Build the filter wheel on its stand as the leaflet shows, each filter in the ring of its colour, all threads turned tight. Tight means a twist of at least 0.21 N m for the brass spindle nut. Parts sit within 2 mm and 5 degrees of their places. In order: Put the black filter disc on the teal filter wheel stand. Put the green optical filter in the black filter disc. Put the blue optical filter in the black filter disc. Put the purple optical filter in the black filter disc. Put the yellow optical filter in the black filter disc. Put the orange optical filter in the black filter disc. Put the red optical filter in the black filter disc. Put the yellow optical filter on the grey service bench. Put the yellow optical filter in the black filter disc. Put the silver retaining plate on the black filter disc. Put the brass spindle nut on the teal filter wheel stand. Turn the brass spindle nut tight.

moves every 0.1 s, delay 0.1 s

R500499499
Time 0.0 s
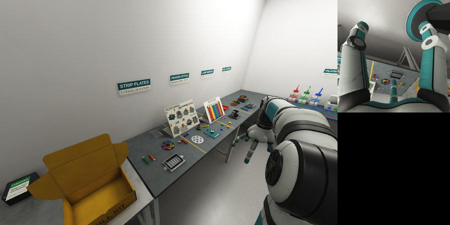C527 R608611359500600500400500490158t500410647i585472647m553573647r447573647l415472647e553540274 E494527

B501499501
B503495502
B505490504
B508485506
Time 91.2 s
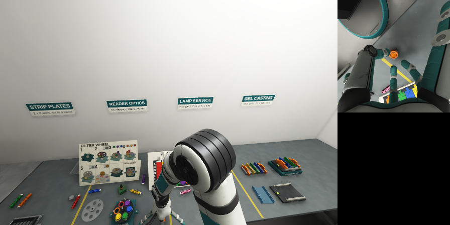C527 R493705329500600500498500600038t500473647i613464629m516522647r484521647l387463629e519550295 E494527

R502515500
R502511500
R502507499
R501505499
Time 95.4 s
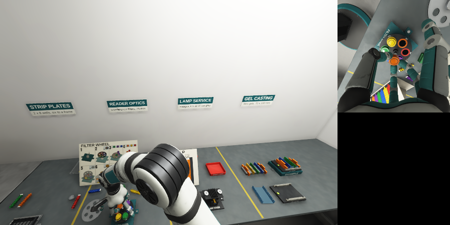C527 R432689336500600500517500599021t500483645i590471645m511516646r489515646l411471645e497560292 E494527

R490512501501501500500
R497505500
R500500499500500501500
hold
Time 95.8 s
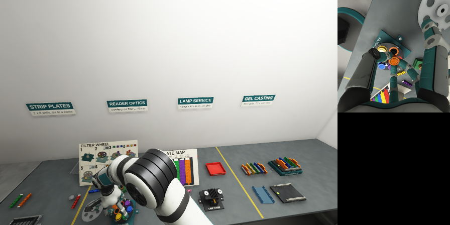C527 R425693336501600500520500598021t500483645i590471645m511516646r489515646l411471645e492565294 E494527

hold
R502504499
R503509499
R503513500
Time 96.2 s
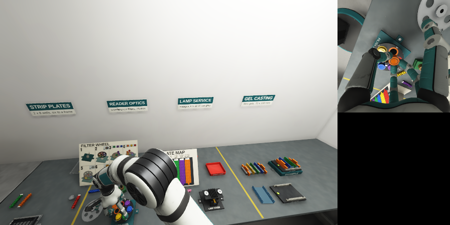C527 R425694337500600500520500598021t500483645i590471645m511516646r489515646l411471645e492566294 E494527

R502514500
R502513499
R502510499
R501507499
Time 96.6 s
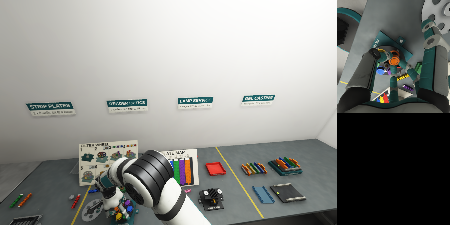C527 R426700337500600500520500598021t500483645i590471645m511516646r489515646l411471645e490568296 E494527

R501505499
R501503499
R501502499
Rt500516491m490485490
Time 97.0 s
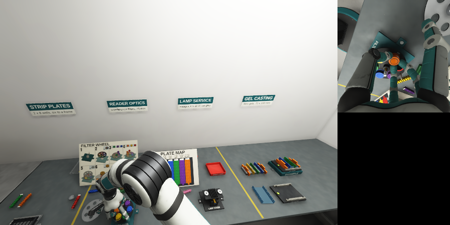C527 R426703337500600500520500598021t500483645i590471645m511516646r489515646l411471645e489570297 E494527

hold
hold
Rt500508496m495493496r505493496
Rt500501500m500500501r500500501
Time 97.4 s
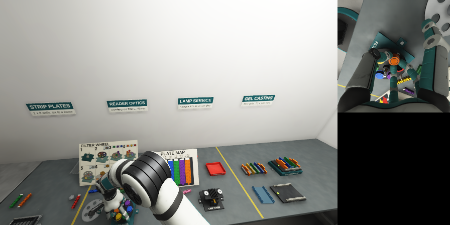C527 R426703337500600500520500598021t500482646i590471645m511516646r489515646l411471645e489570297 E494527

Rt500500499m500501500r500501500
Rt500500499
Rt500500499m501501499r500501499
Rt500499499r499501499
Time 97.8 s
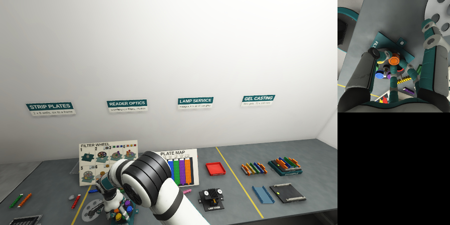C527 R426703337500600500520500598025t500480646i590471645m512517646r488517646l411471645e489570297 E494527

Rt500498500m501501500r499502500
Rm501501500r499501500
Ri503499499l497499499
Rt500498500i512496493r499501500l488496494
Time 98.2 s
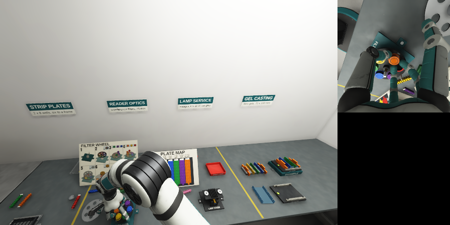C527 R426703337500600500520500598028t500479646i590471645m513518646r487518646l411471645e489570297 E494527

R501497500t500498501i516495490r499501501l487496492
R501493500i515495490m500501501l487496492
R501489499i512496491l488496491
R502488499l490496492
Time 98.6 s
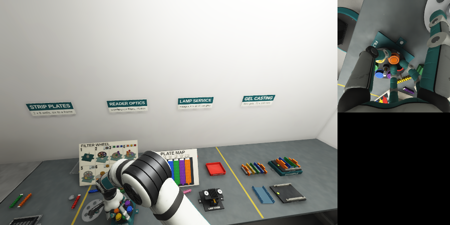C527 R426702337500600500520500598031t500477646i604466636m514519646r486519647l398467638e489570296 E494527

R501491499i505498496
Rl496499496
R501498499
hold
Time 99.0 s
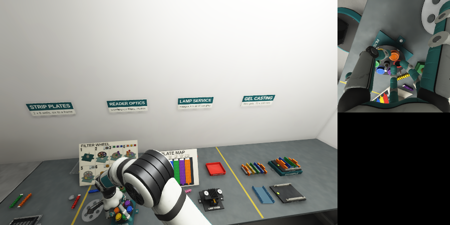C527 R426699337500600500520500598032t500476647i612463630m514520647r486519647l388464630e490568296 E494527

hold
Rt500504500m498496500r502497500
Rt500507500m496494500r504494500
Rt500510500m494491500r506492500
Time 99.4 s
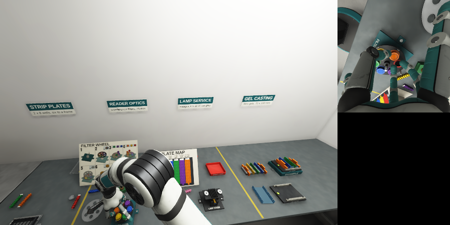C527 R426699337500600500520500598028t500479647i611464631m513518647r487518647l387464629e491568296 E494527

Rt500505500m496495500r504495500
Rt500505500m496495499r504495499
Rt500505497i501500499m497496497r503496497l501500501
Rt500514492i499501501m492489493r508489493l503501503
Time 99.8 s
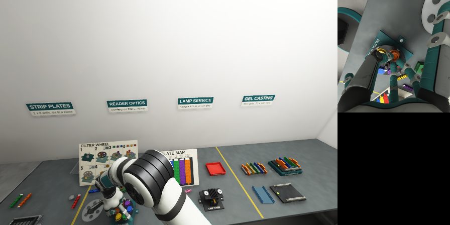C527 R426699337500600500520500598009t500488646i611464631m507510646r492511646l387464629e491568296 E494527

Rt500501499i502500498m499499499r501499499l500499500
R501500499t500507496i501500499m495494496r505494496l502501502
R500503500t500508496i497501503m493493495r506494495l506502505
R500506500t500515490i495501504m489487490r511488490l506502505
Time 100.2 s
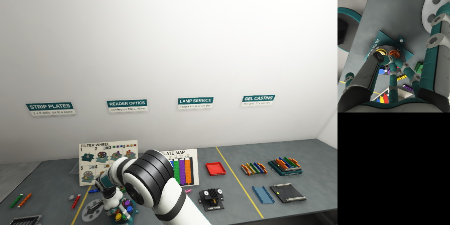C527 R426699337500600500520500598000t500494642i609465633m506506644r494506644l389464631e490568296 E494527

R500507500t500509494i491502507m492492493r508492493l506502505
R501507499t500493505i506498494m501504503r499504503l494498495
R501505499t500494503i507498493m500504502r499504502l494498495
R502506499t500496502i506498495m500503502r500504502l499500499
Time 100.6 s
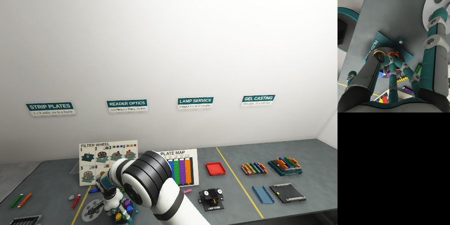C527 R425702337500600500520500598000t500493644i606465635m506505644r493505644l391465633e489570297 E494527

Rt500494503i508498493m501505503r500505503l498499498
R502503499t500496502i505498495m501504502r500505502
R502496499t500502500i502499498m498500500r502501500l500500499
R502488499t500508496i496501503m495496496r505497497l505502504
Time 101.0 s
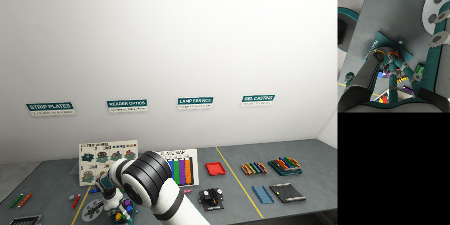C527 R425701337500600500520500598002t500491645i612464630m507506645r493506645l388464630e489570297 E494527

R501480499t500510494i494502505m493493495r507494495l506502505
R502476499t500495503i502500498m501503502r500503502l496499497
R502475499m501504502
R501480499
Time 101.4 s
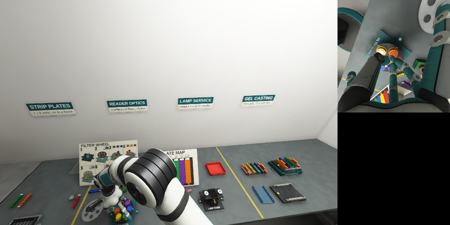C527 R426693337500600500520500598002t500492645i610464632m507507646r493507645l390464632e492566295 E494527

hold
R501497499
hold
hold
R512497504500499500500t500496500m501503500r498503500
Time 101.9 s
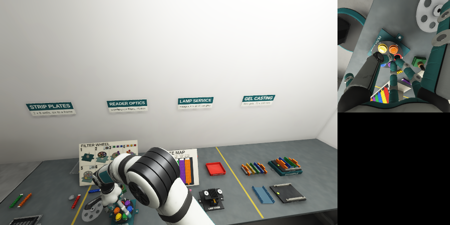C527 R426690337500600500520500598008t500489647i613464629m508509647r493509647l387463629e494564293 E494527

R525494509500497500500t500493500m503505500r496505500
R537492514500495500500t500490500m505508500r495508500
R544492516500493500500t500489500m506509500r494509500
R549492517500493500500t500491500m506508500r494508500
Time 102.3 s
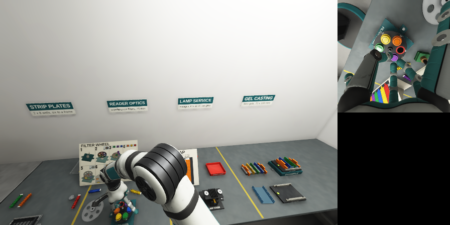C527 R435688341500600500515500599018t500482647i613464629m510513646r490514646l387463629e499560294 E494527

R551493516501493500500
R552494515501493500500
R552495515500493499500
R552495516500493499500
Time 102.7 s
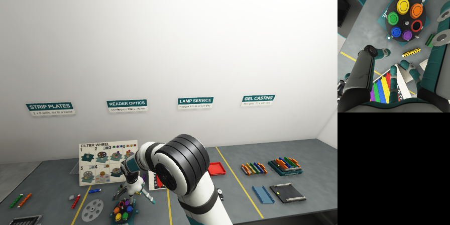C527 R456685348499600500504500600037t500473647i613464629m515521646r484521646l387463629e511554295 E494527

R552495516500492499500
R552495515500492499500
R552495514500493500500
R552495515500493500500
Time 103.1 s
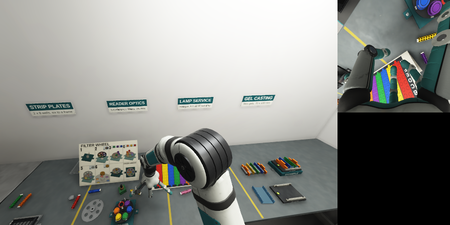C527 R479684355500600500493500600037t500473647i613464629m516521646r484521646l387463629e521550295 E494527

R553496515501493499500
R553496515501493499500
R552496515500493499500
R552495515500493499500
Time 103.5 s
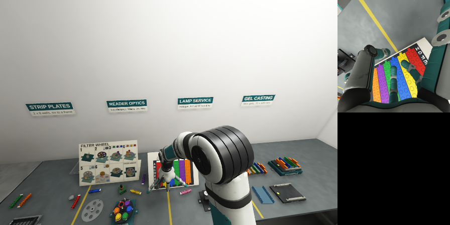C527 R501682362499600500482500598038t500473647i613464629m516521646r484521646l387463629e530548295 E494527

R552496515500493499500
R552496515500493499500
R552497516500493500500
R551497518501493500500
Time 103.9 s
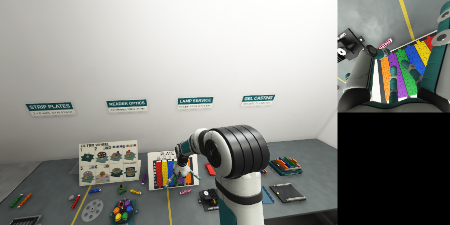C527 R523681369500600500471500596038t500473647i613464629m516521646r484521646l387463629e538547297 E494527

R551497519501493499500
R551497519500492499500
R550498521500492499500
R549499524500493499500
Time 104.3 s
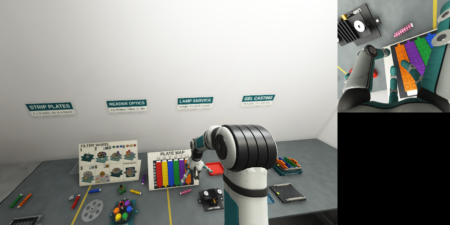C527 R545680378499600500461500592038t500473647i613464629m516521646r484521646l387463629e545549302 E494527

R547499526501493499500
R545500528501493500500
R542502532500493500500
R537505537500493499500
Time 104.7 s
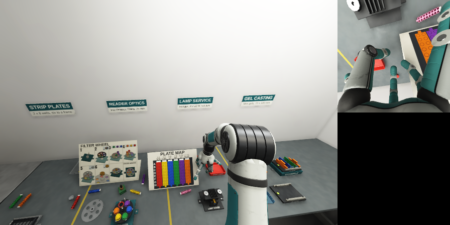C527 R566680389499600500451500587038t500473647i613464629m516521646r484521646l387463629e553554309 E494527

R530507542501493499500
R518510546501493500500
R506512549501493500500
R497514550501493499500
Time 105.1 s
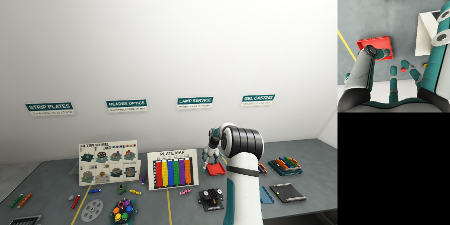C527 R578683407499600500441500581038t500473647i613464629m516521646r484521646l387463629e559567323 E494527

R492514549501493499500
R487515546501494500500
R484515543501496500500
R477515537
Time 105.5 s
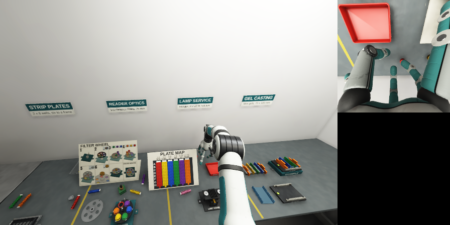C527 R576690429500600499434500575038t500473647i613464629m516521646r484521646l387463629e559586337 E494527

R471516529
R474517519
R483518511
R493512504
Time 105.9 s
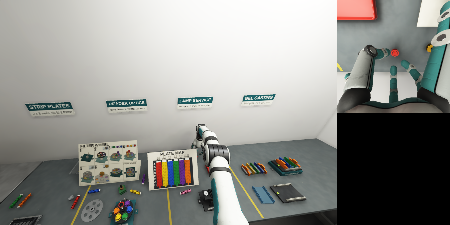C527 R565697442500600499432501574038t500473647i613464629m516521646r484521646l387463629e555605344 E494527

hold
hold
R500498499
hold
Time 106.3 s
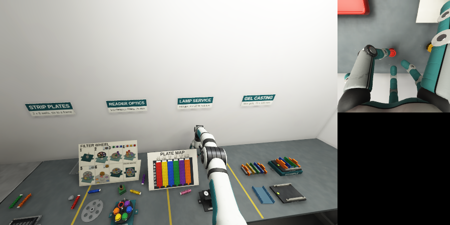C527 R563701443500600500433500574038t500473647i613464629m516521646r484521646l387463629e554609346 E494527

R500501499
R502507500
R503512501
R504516501
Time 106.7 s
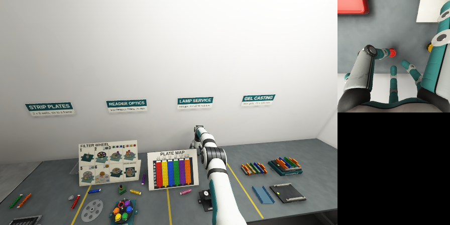C527 R563702444500600500432500574038t500473647i613464629m516521646r484521646l387463629e554610346 E494527

R503516501
R502514500
R501510499
R501506498
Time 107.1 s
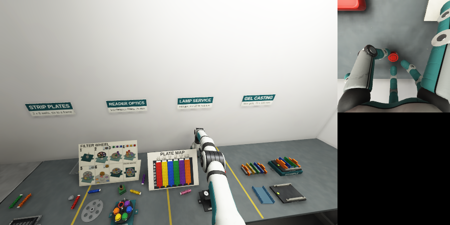C527 R564709444500600500432500574038t500473647i613464629m516521646r484521646l387463629e554617347 E494527

R500503499
R500501499
hold
hold
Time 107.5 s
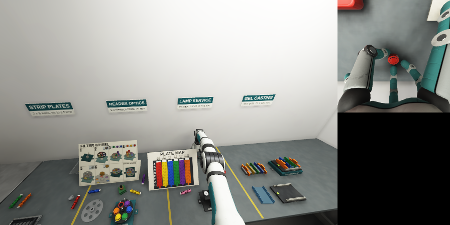C527 R564711445500600500432500574038t500473647i613464629m516521646r484521646l387463629e554619347 E494527

hold
hold
R500499498
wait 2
R500499498t500501500
Rt500505500m497497500r503497500
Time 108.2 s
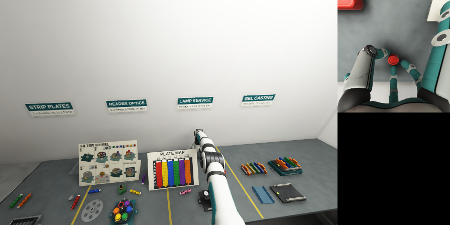C527 R564711444500600500433500574038t500473647i613464629m516521646r484521646l387463629e554618347 E494527

hold
Rt500505500m497496500r503497500
Rt500504500m497496500r503496500
Rm498496500
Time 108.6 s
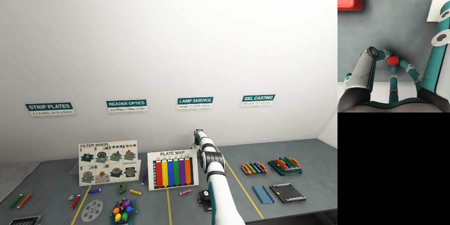C527 R564711444500600500433500574029t500478647i613464629m513519646r486519646l387463629e554618347 E494527

Rt500504498i499500501m498497499r502497499l501500501
Rt500511494i496501503m495493495r505493495l503501503
Rt500517490i494502505m491489492r508488492l506502505
R500497499t500517490i494502505m491488492r509488492l507502506
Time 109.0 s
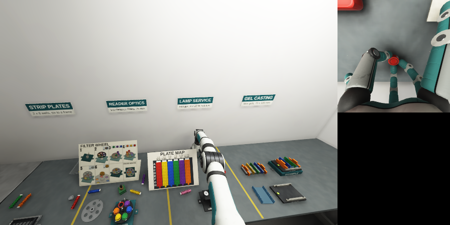C527 R564711444500600500432500574023t500481646i612464630m512516646r488517646l388464630e554618347 E494527

R500494499t500517490i494502505m491488492r509488492l506502505
R500490498i494502505l506502505
R500487498i494502504l506502505
R500485499i494502504l506502504
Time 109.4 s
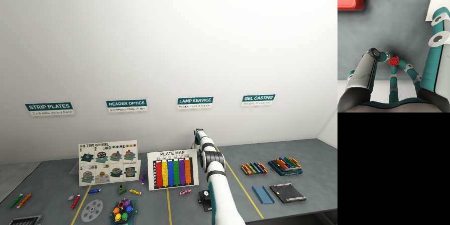C527 R564709444500600500433500574022t500482645i604467637m511516646r488516646l396466637e554615347 E494527

R500486498i493502504l503501502
R500490498i493502504l502500501
Ri494502504l503501502
hold
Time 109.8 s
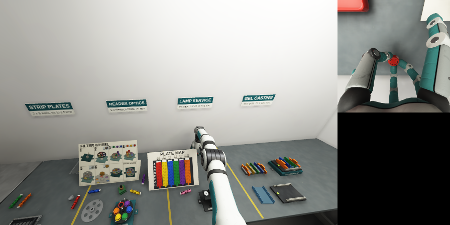C527 R564704444500600500433500574022t500482645i597469641m511516646r488516646l401468640e554613346 E494527

Ri495501503l503501502
R501499498
R505494492500499500500
R511488483
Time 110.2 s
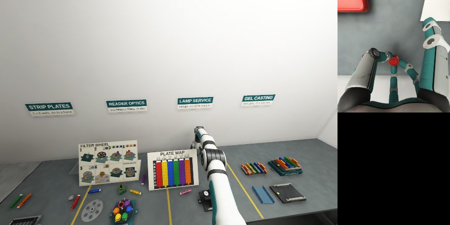C527 R564704444500600500432500574022t500482645i591470644m511516646r488516646l404469642e554613346 E494527

R518482472500498500500
R522481462500498500500
R521479456500498500500
R517477452500498500500
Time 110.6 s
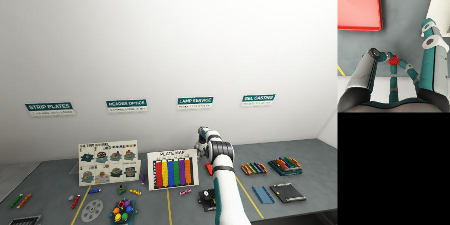C527 R571698433500600500431500572022t500482645i590470645m511516646r488516646l404469642e557594340 E494527

R510475451499498500500
R504474450499498500500
R497474450499497500500
R491474451499497500500
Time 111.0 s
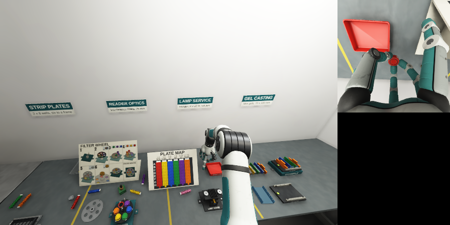C527 R576688413500600501428499570022t500482645i590470645m511516646r488516646l404469642e559572327 E494527

R481478454499498500500
R471482458499498500500
R462488463499498500500
R456492467499498500500
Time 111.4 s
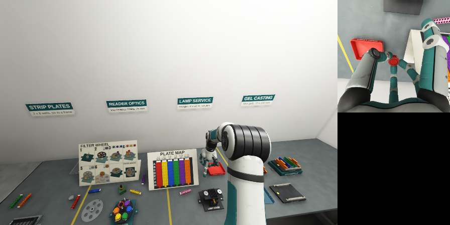C527 R568679393500600501426500567022t500482645i590470645m511516646r488516646l404469642e554556311 E494527

R453496471499497500500
R452498474
R451500476499498501500
R450501478499498501500
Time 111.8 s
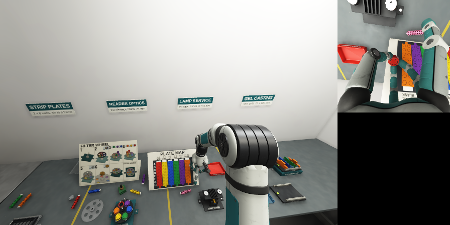C527 R548677381501600500424500565022t500482645i590470645m511516646r488516646l404469642e546549302 E494527

R449502479500497501500
R449503480
R449504481500498501500t500516491i499501500r510488492
R449505483500498501500
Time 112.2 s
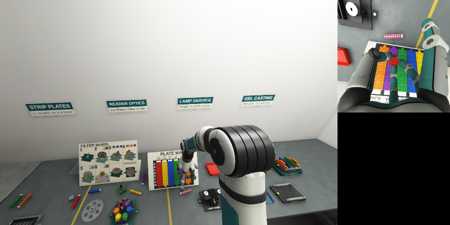C527 R526678372501600500421500562022t500482645i590470645m511516646r488516646l404469642e539547297 E494527

R449505484499497501500
R449505484
R448506484500498501500
R448506484500497501500
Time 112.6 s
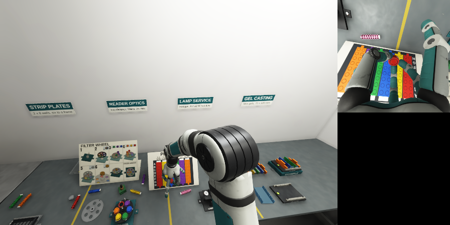C527 R503680365501600499419501559022t500482645i589471645m511516646r489516646l404469642e531548296 E494527

R449505484
R449505485500498501500
R449506485500497501500
R448506485
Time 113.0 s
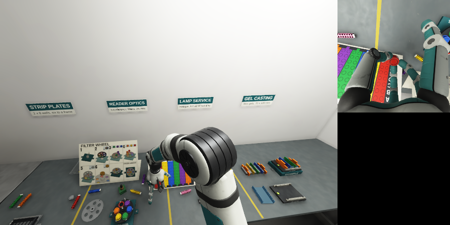C527 R477684357501600500417501556022t500482645i589471645m511516646r489516646l404469642e518551297 E494527

R448505484500498501500
R448505484500497501500
R449505485
R449506485500498500500
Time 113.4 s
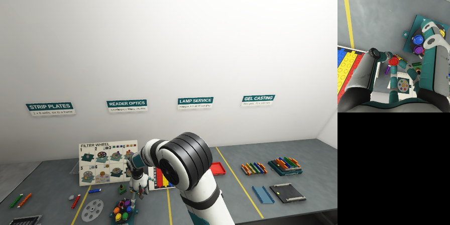C527 R457686352500600500415501553022t500482645i589471645m511516646r489516646l404469642e510555297 E494527

R451505486500497500500
R455504487500497501500m490487491
R467508490
R481513494500499501500
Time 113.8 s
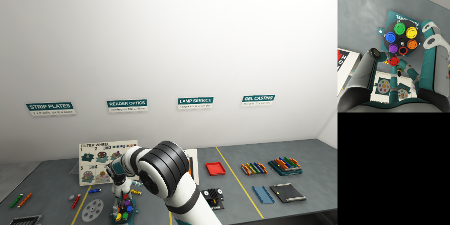C527 R435689346501600500413501550022t500482645i589471645m511516646r489516646l404469642e498562297 E494527

R492510497
R498503499
hold
hold
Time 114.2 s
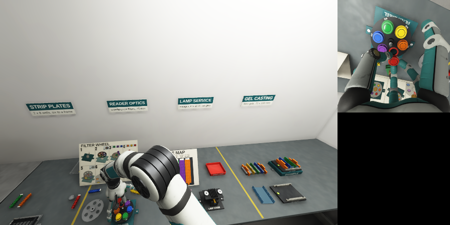C527 R430693344500600500413501549022t500482645i589471645m511516646r489516646l404469642e494566298 E494527

hold
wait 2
R502499500
hold
hold
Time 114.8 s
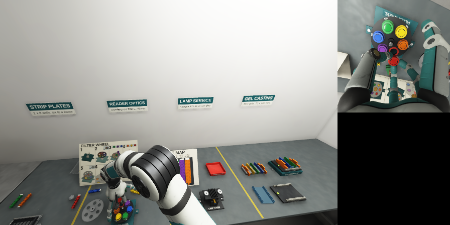C527 R430693345500600500413500549022t500482645i589471645m511516646r489516646l404469642e494566298 E494527

hold
R501503499
R501509499
R500513500
R500514500
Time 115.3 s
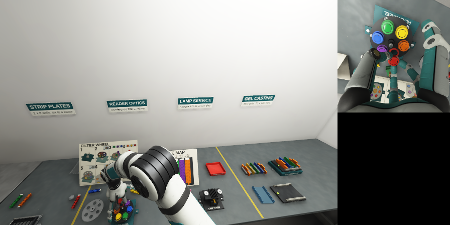C527 R430697345500600499413501549022t500482645i589471645m511516646r489516646l404469642e493568299 E494527

R501512499
R502510498
R502506499
R501504499
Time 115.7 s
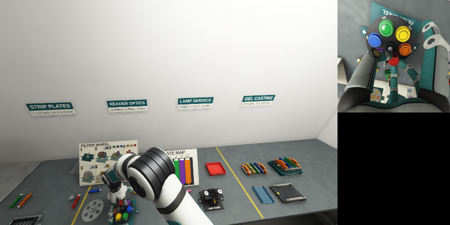C527 R430701345500600499413501549022t500482645i589471645m511516646r489516646l404469642e491570300 E494527

R501503499
R501502499
hold
hold
